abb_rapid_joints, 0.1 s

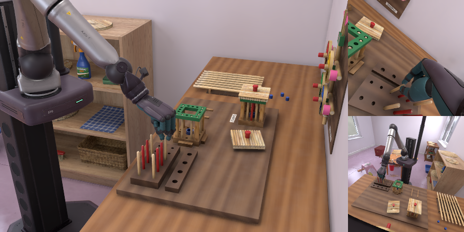R joints 25 31 37 112 -76 5 55, 567 94 124, 8 3 -100, 93 35 9, 0, tips 15 38 124, 16 56 126, 6 44 71, -10 40 63, -21 39 57. Torso joints 672. Base. Camera 1224 -633 684, -58 68 -45, 76 65 0
MoveAbsJ [25.1,31.2,36.8,111.8,-76.3,5.1,54.7], vmax, fine, tool0;
g_MoveTo 0.0;
Set_thumb [14.6,37.9,124.3];
Set_index [15.9,56.3,125.8];
Set_middle [6.3,43.9,71.2];
Set_ring [-10.0,40.1,63.3];
Set_little [-21.0,39.0,57.4];
Set_torso [671.8];
Set_base [0.0,0.0,0.0];

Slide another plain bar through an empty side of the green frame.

MoveAbsJ [36.0,32.3,51.2,110.9,-67.5,12.7,43.1], vmax, fine, tool0;
Set_thumb [15.6,46.6,121.5];
Set_index [16.9,48.7,123.4];
Set_middle [6.3,43.8,68.9];
Set_ring [-10.0,40.2,61.0];
Set_little [-20.0,39.0,54.3];
Set_base [-0.2,0.1,0.0];
